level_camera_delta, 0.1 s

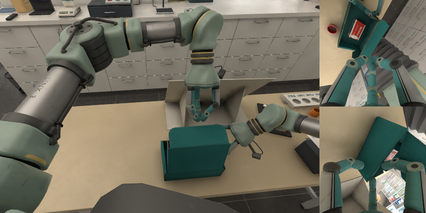R 222 562 328, -72 69 -6, -69 -73 -6, 45, tips 0 -30 133, 26 15 132, -27 15 133. L 117 347 299, 4 88 -47, 90 -23 -36, 0, tips 0 8 146, 7 -3 146, -5 -5 147. Base. Camera 623, 0 71 70, 100 0 0

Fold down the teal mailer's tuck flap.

R502510499500500499501t500501500i504494502m497493501 L501500501500500500500t500497499i495502498m505502498 B500500500
